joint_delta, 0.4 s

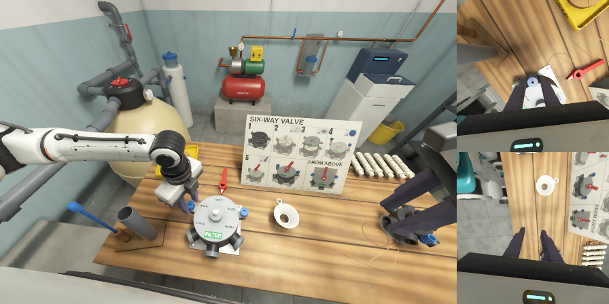R joints 117 75 -98 131 107 -99 -22, 320 -299 279, 0 0 -100, 98 -19 0, 42. L joints 79 48 -94 124 77 -84 148, 351 171 106, 0 0 -100, 94 -33 -1, 37. Torso joints 398. Base. Head 9 46. Camera 149 13 587, 69 11 -72, 16 -99 0

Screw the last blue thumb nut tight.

L496502503501498500538477 B500500500
